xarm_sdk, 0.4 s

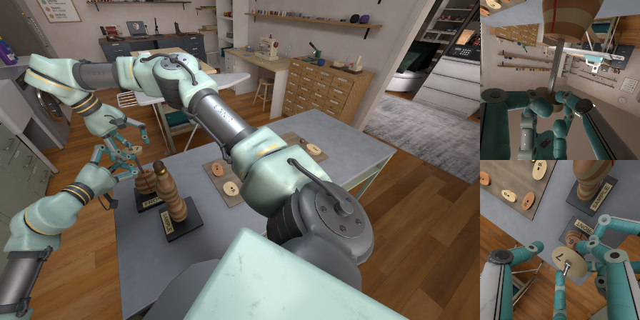R 589 -281 246, -16 -29 -94, 46 83 -33, 59, tips 0 -38 146, 33 18 146, -33 19 146. L 605 -242 220, 37 -92 -14, 64 36 -68, 9, tips 0 0 147, 17 -9 108, -16 -10 108. Base. Head -59 42. Camera 71 -73 597, 38 -63 -67, -85 -52 0
right.set_servo_cartesian([589.1, -280.7, 246.1, -160.5, -0.1, 151.1])
right.set_gripper_position(353)
right.move_thumb(0.0, -37.5, 146.3)
right.move_index(32.7, 18.4, 146.3)
right.move_middle(-32.5, 18.7, 146.2)
left.set_servo_cartesian([605.3, -242.1, 219.6, -101.7, 46.3, -166.4])
left.set_gripper_position(56)
left.move_thumb(0.0, 0.0, 146.9)
left.move_index(16.6, -9.4, 108.4)
left.move_middle(-16.2, -9.5, 107.9)
base.move(0.0, 0.0, 0.0)
head.move(-58.8, 42.1)

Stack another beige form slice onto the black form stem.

right.set_servo_cartesian([589.2, -280.5, 253.2, -160.5, -0.1, 151.1])
right.set_gripper_position(373)
right.move_thumb(0.0, -38.5, 146.3)
right.move_index(33.7, 19.2, 146.2)
right.move_middle(-33.8, 19.6, 146.1)
left.set_servo_cartesian([604.7, -242.5, 214.6, -102.0, 45.1, -165.9])
left.set_gripper_position(57)
left.move_thumb(0.0, 0.1, 147.0)
left.move_index(16.5, -9.8, 108.2)
left.move_middle(-16.2, -9.5, 108.3)
base.move(0.1, 0.1, 0.0)
